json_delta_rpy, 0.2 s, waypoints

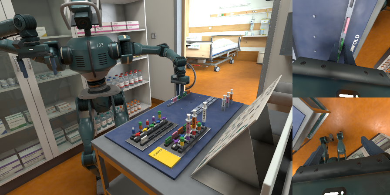R 361 -208 312, 0 0 -100, 0 -100 0, 110. L 224 518 55, -1 0 -100, -83 -55 1, 17. Base. Camera 1207 87 465, -91 19 -37, 23 97 -7

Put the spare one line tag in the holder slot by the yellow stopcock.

{"right": {"position": {"x": 0.0, "y": -0.2, "z": -0.2}}, "left": {"position": {"x": -0.4, "y": 0.2, "z": -14.5}}, "base": {"forward": 0.1, "left": 0.3, "turn_left": 0.0}}
